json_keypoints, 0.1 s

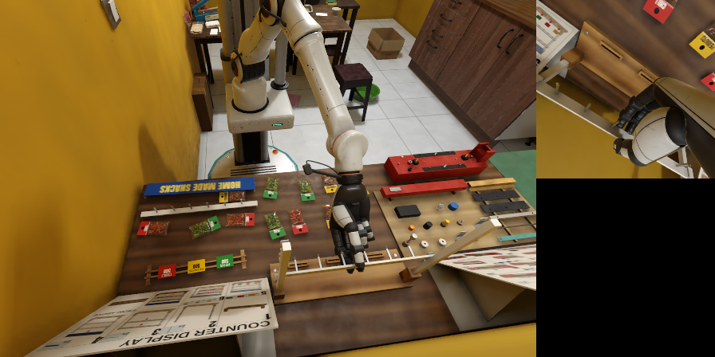R 853 185 165, 100 -3 -3, -3 2 -100, 15, tips 21 48 176, 33 84 178, 9 85 178, -14 61 80, -31 59 72. Base. Camera 1013 -53 743, -60 9 -79, 14 99 1
{"arm": {"points": [732.9, 188.8, 168.5, 853.3, 185.0, 182.6, 852.3, 185.8, 147.5], "thumb": [20.7, 48.2, 176.4], "index": [33.4, 84.3, 177.8], "middle": [8.7, 85.1, 177.6], "ring": [-14.0, 61.2, 79.5], "little": [-31.0, 59.5, 72.4]}, "base": [0.0, 0.0, 0.000]}

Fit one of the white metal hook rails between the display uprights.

{"arm": {"points": [732.3, 189.0, 168.4, 852.5, 185.3, 175.6, 851.9, 185.8, 154.1], "thumb": [20.7, 49.2, 175.9], "index": [33.4, 83.8, 177.3], "middle": [8.8, 84.6, 177.1], "ring": [-14.2, 61.6, 79.1], "little": [-30.4, 59.4, 72.4]}, "base": [0.1, 0.1, 0.000]}
